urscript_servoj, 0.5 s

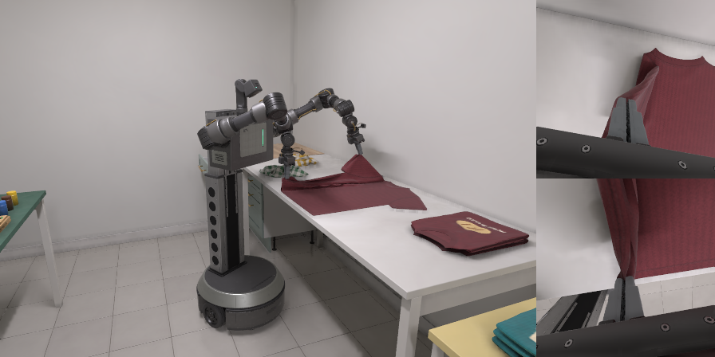R joints 118 -16 -105 116 -55 15 -18, 304 79 927, -3 2 -100, 88 -48 -3, 2. L joints 134 49 -136 104 -80 1 13, 529 507 1022, 21 35 -91, 84 -54 -1, 2. Torso joints 678. Base. Camera 1433 -1429 1440, -62 74 -27, 77 64 -1
servoj([2.0653, -0.2846, -1.8347, 2.0272, -0.9659, 0.2633, -0.3096]) # right
rq_move(250) # right
servoj([2.3361, 0.8561, -2.3686, 1.8117, -1.4001, 0.0126, 0.2248]) # left
rq_move(251) # left
set_torso([0.678])
set_base([0.000, 0.000, 0.0000])

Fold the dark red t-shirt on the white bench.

servoj([2.0580, -0.2900, -1.8309, 2.0262, -0.9572, 0.2646, -0.3362]) # right
rq_move(252) # right
servoj([2.3513, 0.8976, -2.3768, 1.8597, -1.4132, -0.0120, 0.2224]) # left
rq_move(252) # left
set_base([0.000, 0.000, -0.0006])
